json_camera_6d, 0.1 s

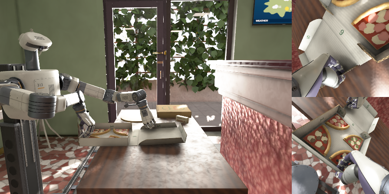R -359 217 1160, -35 92 16, 94 34 10, 6, tips 15 34 124, 21 55 126, 5 55 125, -12 53 121, -28 52 109. L 20 197 1327, 31 67 68, -16 -67 73, 1, tips 15 -34 123, 21 -49 124, 3 -51 125, -13 -49 121, -27 -49 109. Base. Camera 1282, -1 -98 -18
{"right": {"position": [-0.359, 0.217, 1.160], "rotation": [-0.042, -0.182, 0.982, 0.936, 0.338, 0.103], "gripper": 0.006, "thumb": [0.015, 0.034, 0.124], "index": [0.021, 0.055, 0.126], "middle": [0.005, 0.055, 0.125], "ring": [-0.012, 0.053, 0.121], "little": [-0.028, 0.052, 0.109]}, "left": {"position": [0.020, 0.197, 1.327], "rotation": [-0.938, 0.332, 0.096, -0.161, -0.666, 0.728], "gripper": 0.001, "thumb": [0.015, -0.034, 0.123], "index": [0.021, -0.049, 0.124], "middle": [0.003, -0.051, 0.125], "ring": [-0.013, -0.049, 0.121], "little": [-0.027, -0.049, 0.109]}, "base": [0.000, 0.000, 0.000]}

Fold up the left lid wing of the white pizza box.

{"right": {"position": [-0.359, 0.217, 1.160], "rotation": [-0.041, -0.181, 0.983, 0.934, 0.343, 0.102], "gripper": 0.000, "thumb": [0.017, 0.056, 0.116], "index": [0.020, 0.044, 0.121], "middle": [0.005, 0.051, 0.123], "ring": [-0.012, 0.050, 0.120], "little": [-0.028, 0.052, 0.109]}, "left": {"position": [0.020, 0.193, 1.331], "rotation": [-0.930, 0.365, 0.041, -0.169, -0.526, 0.833], "gripper": 0.000, "thumb": [0.017, -0.052, 0.117], "index": [0.020, -0.042, 0.121], "middle": [0.005, -0.041, 0.120], "ring": [-0.012, -0.047, 0.120], "little": [-0.027, -0.049, 0.109]}, "base": [0.000, 0.000, 0.000]}
